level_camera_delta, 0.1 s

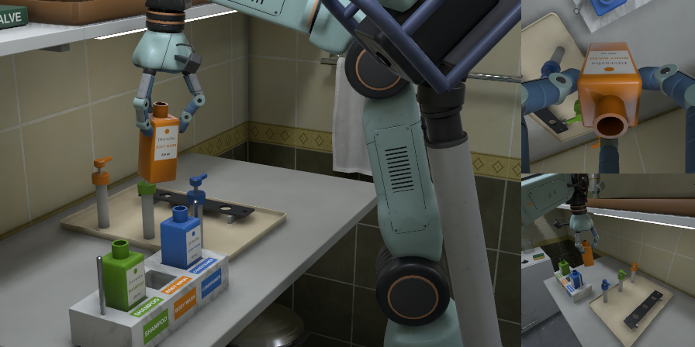R -160 306 1145, -9 100 -1, -99 -9 -10, 46, tips 0 -32 145, 29 17 146, -23 15 144. Base. Camera 1428, 0 32 95, 100 0 0

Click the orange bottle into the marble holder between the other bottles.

R490511450500484496485t500534482i460470469m533481479 B500500500
